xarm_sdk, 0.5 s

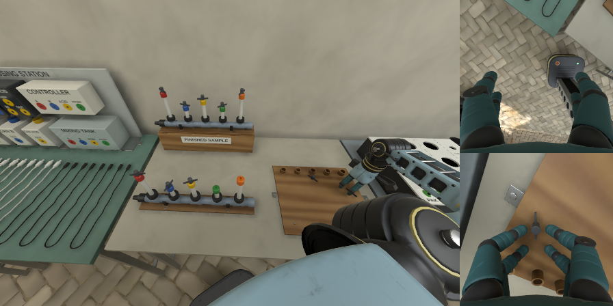R 174 -628 827, 0 0 -100, -3 100 0, 26, tips 19 -21 131, 19 21 131, -19 21 131, -19 -21 131. L 327 375 1069, 0 0 -100, 0 -100 0, 112, tips 19 66 131, 19 -66 131, -19 -66 131, -19 66 131. Base. Head -29 47. Camera 120 -40 1389, 60 -33 -73, -49 -87 0
right.set_servo_cartesian([173.8, -628.1, 827.3, 179.9, 0.0, -178.4])
right.set_gripper_position(195)
right.move_thumb(18.7, -20.8, 130.5)
right.move_index(18.6, 21.1, 130.9)
right.move_middle(-18.6, 20.6, 131.1)
right.move_ring(-18.6, -20.5, 131.0)
left.set_servo_cartesian([327.3, 375.0, 1068.6, -179.9, 0.0, 0.0])
left.set_gripper_position(850)
left.move_thumb(18.6, 66.1, 131.0)
left.move_index(18.6, -66.1, 131.1)
left.move_middle(-18.6, -66.1, 131.0)
left.move_ring(-18.6, 66.1, 131.0)
base.move(0.0, 0.0, 0.0)
head.move(-29.4, 46.9)

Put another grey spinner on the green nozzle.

right.set_servo_cartesian([174.2, -628.4, 825.6, 180.0, 0.0, -178.4])
right.set_gripper_position(83)
right.move_thumb(18.7, -12.2, 130.5)
right.move_index(18.6, 13.6, 130.9)
right.move_middle(-18.6, 13.6, 131.1)
right.move_ring(-18.6, -13.6, 131.1)
left.set_servo_cartesian([327.2, 375.2, 1068.5, -180.0, 0.1, 0.0])
base.move(0.0, 0.2, 0.0)
head.move(-29.3, 46.9)
